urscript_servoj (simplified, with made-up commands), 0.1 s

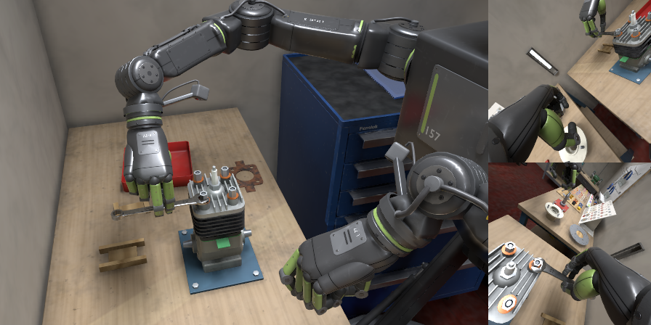R joints 99 40 -103 71 130 -62 -60, 566 -168 199, 3 1 -100, 16 99 1, 10, tips 16 34 125, 24 58 125, 6 59 125, -10 43 56, -22 42 51. L joints 100 55 -91 130 68 -70 57, 424 137 233, 0 0 -100, -92 39 0, 18, tips 17 -23 106, 17 -70 108, 6 -44 74, -10 -40 66, -21 -39 60. Torso joints 425. Base. Camera 659 438 706, -31 -76 -57, -92 38 0
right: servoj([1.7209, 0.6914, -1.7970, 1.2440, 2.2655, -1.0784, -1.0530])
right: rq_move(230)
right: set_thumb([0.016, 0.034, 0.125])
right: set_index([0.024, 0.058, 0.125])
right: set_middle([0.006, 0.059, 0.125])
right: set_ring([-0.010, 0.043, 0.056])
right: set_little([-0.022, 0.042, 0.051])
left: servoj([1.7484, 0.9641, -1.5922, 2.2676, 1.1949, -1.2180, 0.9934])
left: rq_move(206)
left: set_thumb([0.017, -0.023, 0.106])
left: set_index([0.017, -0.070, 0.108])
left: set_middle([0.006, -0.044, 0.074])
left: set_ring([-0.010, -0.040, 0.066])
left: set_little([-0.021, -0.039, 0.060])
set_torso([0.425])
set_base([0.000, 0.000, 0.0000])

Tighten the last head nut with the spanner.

right: servoj([1.7292, 0.7067, -1.8061, 1.2634, 2.2508, -1.0503, -1.0045])
right: rq_move(255)
right: set_thumb([0.017, 0.044, 0.122])
right: set_index([0.023, 0.052, 0.124])
right: set_middle([0.006, 0.055, 0.124])
right: set_ring([-0.011, 0.042, 0.056])
right: set_little([-0.021, 0.041, 0.051])
left: set_middle([0.007, -0.044, 0.074])
set_base([0.000, 0.000, 0.0005])
